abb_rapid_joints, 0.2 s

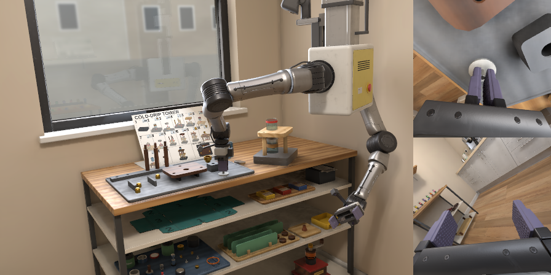R joints -29 -6 -57 57 -60 45 -130, -98 238 682, -7 100 5, 85 8 -52, 94. L joints 86 55 -124 111 72 -57 -96, 426 306 839, 0 0 -100, 37 -93 0, 8. Torso joints 452. Base. Camera -595 1670 1344, 62 -76 -21, -78 -62 -6
T_ROB_R: MoveAbsJ [-28.6,-5.9,-57.1,57.2,-60.1,44.5,-129.5], vmax, fine, tool0;
T_ROB_R: g_MoveTo 94.0;
T_ROB_L: MoveAbsJ [86.1,55.4,-123.6,111.2,72.3,-57.1,-96.3], vmax, fine, tool0;
T_ROB_L: g_MoveTo 8.1;
Set_torso [452.2];
Set_base [0.0,0.0,0.0];

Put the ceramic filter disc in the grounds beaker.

T_ROB_L: MoveAbsJ [86.6,55.8,-123.4,111.7,72.6,-57.6,-96.4], vmax, fine, tool0;
T_ROB_L: g_MoveTo 0.3;
Set_base [0.2,-0.1,0.0];
